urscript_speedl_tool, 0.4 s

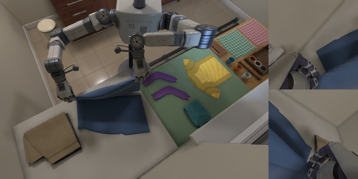R -368 771 252, 1 100 -7, 22 -7 -97, 0, tips 18 43 122, 23 59 126, 4 58 125, -12 52 122, -28 53 109. L 36 669 342, 0 100 0, -23 0 97, 0, tips 18 -46 122, 23 -60 126, 4 -54 124, -12 -51 121, -28 -53 109. Base. Camera 914, 3 93 37, 100 -3 0

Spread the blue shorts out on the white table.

speedl(in_tool([-0.001, 0.051, 0.043, 0.06, 0.00, 0.00]), a=5) # right
rq_move(254) # right
set_thumb([0.000, 0.000, 0.000]) # right
set_index([0.000, 0.000, 0.000]) # right
set_middle([0.000, 0.000, 0.000]) # right
set_ring([0.000, 0.000, 0.000]) # right
set_little([0.000, 0.000, 0.000]) # right
speedl(in_tool([0.000, -0.084, 0.071, -0.02, -0.01, 0.00]), a=5) # left
rq_move(255) # left
set_thumb([0.000, 0.000, 0.000]) # left
set_index([0.000, 0.000, 0.000]) # left
set_middle([0.000, 0.000, 0.000]) # left
set_ring([0.000, 0.000, 0.000]) # left
set_little([0.000, 0.000, 0.000]) # left
set_base([0.000, 0.000, 0.000])
